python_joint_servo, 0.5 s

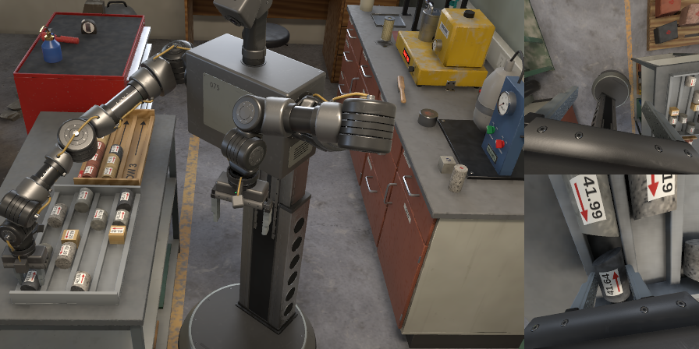R joints 73 10 -118 24 -60 19 73, 650 -305 858, 1 -1 -100, -65 76 -1, 47. L joints 134 39 -111 135 -71 29 -155, 385 247 1242, 0 0 -100, 34 -94 0, 110. Torso joints 876. Base. Camera 1143 855 2128, -64 -47 -61, -62 78 5
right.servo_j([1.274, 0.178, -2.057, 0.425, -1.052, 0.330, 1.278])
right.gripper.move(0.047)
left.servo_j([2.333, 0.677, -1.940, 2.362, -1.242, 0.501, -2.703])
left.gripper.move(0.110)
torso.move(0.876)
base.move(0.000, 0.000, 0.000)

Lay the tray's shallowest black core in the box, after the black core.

right.servo_j([1.329, 0.247, -1.966, 0.564, -1.119, 0.245, 1.286])
right.gripper.move(0.029)
left.servo_j([2.335, 0.677, -1.939, 2.366, -1.241, 0.501, -2.698])
